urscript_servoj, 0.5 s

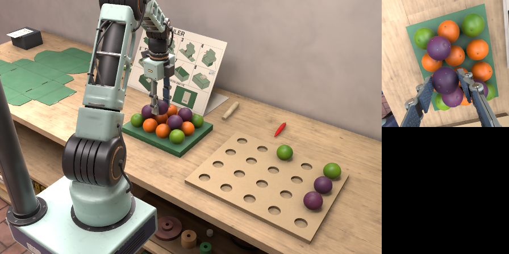R joints -20 35 4 91 -2 54 -65, 522 214 127, -1 1 -100, 100 -1 -1, 50. Torso joints 355. Base. Camera -401 -537 842, 69 46 -56, 56 -83 0
servoj([-0.3554, 0.6107, 0.0681, 1.5900, -0.0351, 0.9440, -1.1269])
rq_move(162)
set_torso([0.355])
set_base([0.000, 0.000, 0.0000])

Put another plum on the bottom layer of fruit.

servoj([-0.3823, 0.6677, 0.0314, 1.6053, -0.0210, 0.8749, -1.1384])
rq_move(168)
